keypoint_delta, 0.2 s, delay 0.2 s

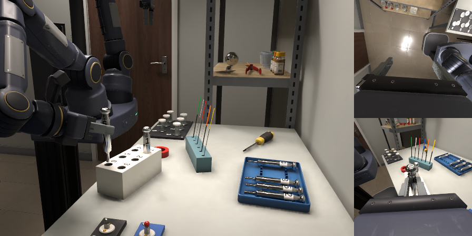R -169 201 677, 59 34 73, 78 0 -63, 18. L -150 -95 1663, 0 100 0, -13 0 -99, 110. Base. Camera 362, 0 25 97, 100 0 0

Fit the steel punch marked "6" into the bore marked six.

R500511501515499489487499512 L500500500 B500500500
